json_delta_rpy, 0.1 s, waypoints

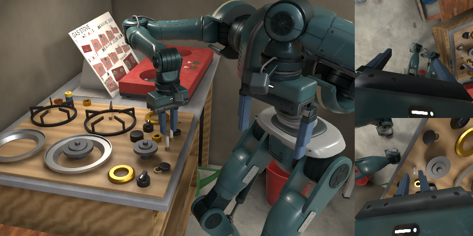R 336 -106 93, 0 0 -100, 100 10 0, 24. L 315 272 269, 0 0 -100, 22 -98 0, 110. Base. Camera 699 643 586, -41 -78 -48, -89 46 0

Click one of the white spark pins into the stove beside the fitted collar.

{"right": {"position": {"x": 2.1, "y": -6.6, "z": -24.4}, "rotation": {"roll": 0.2, "pitch": -0.3, "yaw": -0.2}}, "left": {"position": {"x": -0.1, "y": -0.1, "z": -0.4}, "rotation": {"roll": 0.1, "pitch": 0.0, "yaw": -0.2}}}
